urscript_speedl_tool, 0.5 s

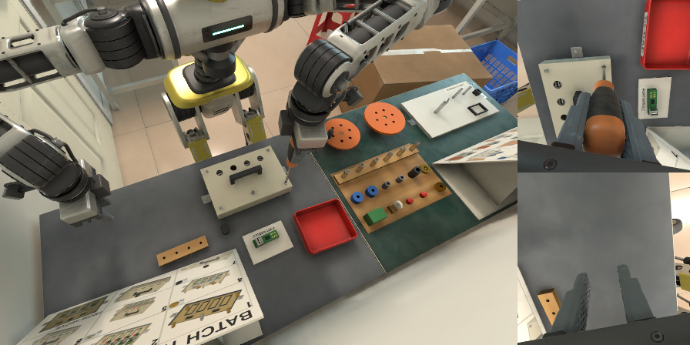R -308 539 191, 0 100 0, -40 0 92, 30. L 98 447 296, -1 100 0, 11 1 -99, 29. Base. Camera 1451, 4 88 48, 100 -5 0

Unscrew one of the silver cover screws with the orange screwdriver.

speedl(in_tool([0.000, 0.000, 0.000, 0.00, 0.00, 0.00]), a=5) # right
rq_move(186) # right
speedl(in_tool([-0.001, -0.001, -0.008, 0.00, 0.01, 1.73]), a=5) # left
rq_move(252) # left
set_base([0.000, 0.000, 0.000])
